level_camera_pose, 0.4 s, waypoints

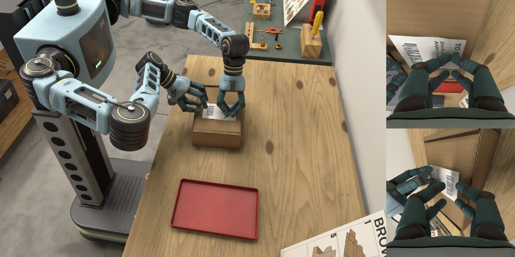R 14 720 791, 73 68 -7, -68 73 7, 17, tips 19 -16 131, 19 17 131, -19 16 131, -19 -16 131. L 112 730 766, -3 95 -30, 100 0 -10, 0, tips 18 7 129, 19 -7 129, -19 -9 131, -19 9 130. Base. Camera 1675, -1 73 69, 100 2 0
R504680448573568493432573507017t500500500i500500500m500500500r500500500 L528683442497595470600500490000t500500500i500500500m500500500r500500500 B500500500

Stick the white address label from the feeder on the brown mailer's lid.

R491687449573568493432573507017 L528684442497595470600500490004t501503502i500497502
